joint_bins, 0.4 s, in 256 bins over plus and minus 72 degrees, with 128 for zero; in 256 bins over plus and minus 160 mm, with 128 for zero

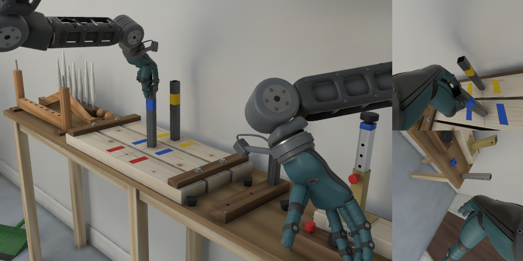R joints 0 44 -121 121 13 -104 154, -236 -244 197, -77 -10 -64, 45 -79 -41, 96, tips 15 -12 123, 21 106 124, 4 106 125, -13 107 122. L joints -6 43 -22 112 16 -56 35, 452 285 216, -2 0 -100, -100 3 2, 10, tips 18 -34 123, 25 -67 125, 5 -50 120, -10 -42 57. Torso joints 611. Base. Camera -816 -216 565, 91 25 -33, 27 -96 1

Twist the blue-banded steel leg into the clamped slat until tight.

128 128 128 128 128 128 128 255 128 128 128 128 128 128 128 128 128 128 128 128 153 149 103 113 202 151 43 0 128 128 128 128 128 128 128 127 129 128 128 128 128 128 128 128
